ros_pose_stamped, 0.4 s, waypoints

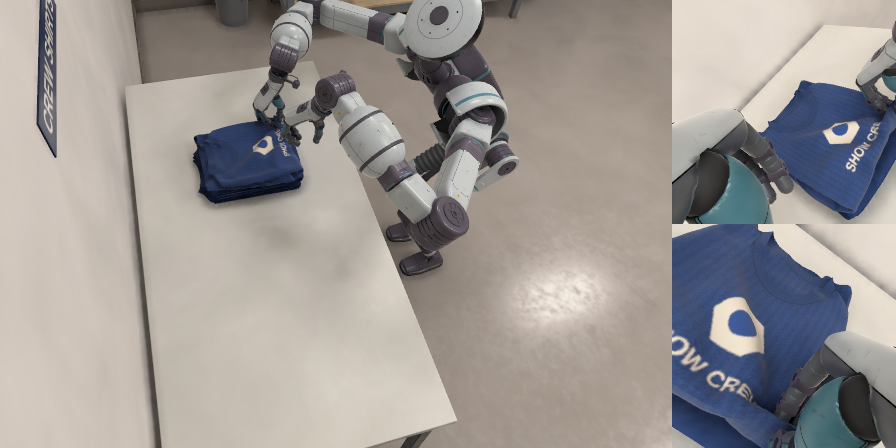R 658 -147 99, -31 0 -95, 95 7 -31, 3, tips 23 49 152, 30 72 154, 6 72 153. L 626 156 307, -17 0 -99, -89 43 15, 35, tips 21 -30 153, 30 -86 155, 6 -86 155. Base. Camera 935 1270 1509, -21 -54 -82, -96 28 6
right_pose: {position: {x: 0.6577, y: -0.1475, z: 0.0990}, orientation: {x: -0.672, y: -0.724, z: 0.106, w: 0.113}}
right_gripper: {position: 0.0029}
right_thumb: {thumb_x: 0.0230, thumb_y: 0.0487, thumb_z: 0.1520}
right_index: {index_x: 0.0295, index_y: 0.0720, index_z: 0.1543}
right_middle: {middle_x: 0.0061, middle_y: 0.0721, middle_z: 0.1534}
left_pose: {position: {x: 0.6261, y: 0.1562, z: 0.3065}, orientation: {x: 0.532, y: -0.842, z: -0.044, w: 0.072}}
left_gripper: {position: 0.0355}
left_thumb: {thumb_x: 0.0210, thumb_y: -0.0299, thumb_z: 0.1531}
left_index: {index_x: 0.0299, index_y: -0.0857, index_z: 0.1548}
left_middle: {middle_x: 0.0056, middle_y: -0.0859, middle_z: 0.1546}
base: {forward: 0.0000, left: 0.0000, turn_left: 0.000}

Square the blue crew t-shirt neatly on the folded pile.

right_pose: {position: {x: 0.6530, y: -0.1475, z: 0.0993}, orientation: {x: -0.673, y: -0.726, z: 0.095, w: 0.106}}
right_gripper: {position: 0.0108}
right_thumb: {thumb_x: 0.0210, thumb_y: 0.0403, thumb_z: 0.1531}
right_index: {index_x: 0.0298, index_y: 0.0760, index_z: 0.1543}
right_middle: {middle_x: 0.0059, middle_y: 0.0762, middle_z: 0.1546}
left_pose: {position: {x: 0.6260, y: 0.1561, z: 0.3066}, orientation: {x: 0.532, y: -0.842, z: -0.044, w: 0.072}}
left_gripper: {position: 0.0356}
left_thumb: {thumb_x: 0.0212, thumb_y: -0.0303, thumb_z: 0.1532}
left_index: {index_x: 0.0299, index_y: -0.0857, index_z: 0.1547}
left_middle: {middle_x: 0.0056, middle_y: -0.0860, middle_z: 0.1546}
base: {forward: -0.0001, left: 0.0002, turn_left: 0.000}
